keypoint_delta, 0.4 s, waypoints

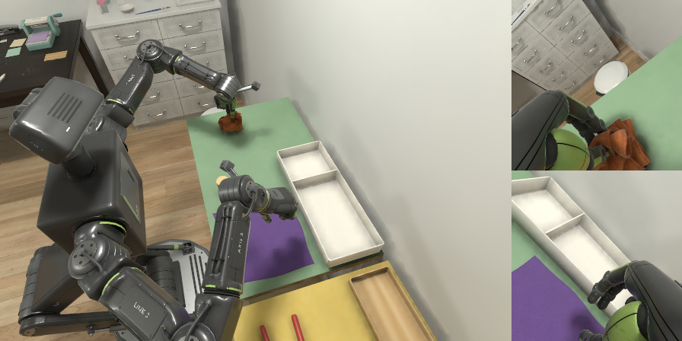R 24 700 439, 0 100 0, 87 0 49, 32, tips 15 23 124, 23 70 125, 6 71 125, -10 40 66, -21 39 60. L -132 771 955, 0 100 -1, 26 -1 -97, 3, tips 16 -41 124, 25 -58 126, 5 -59 124, -10 -43 56, -22 -42 51. Base. Camera 1619, -3 76 65, 100 5 0

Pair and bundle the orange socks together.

R500500500t500500500i500500500m500500500r500500500l501500500 L497518511500499506502499497t504468483i495519492m500513494r499501500l500500500 B500500500
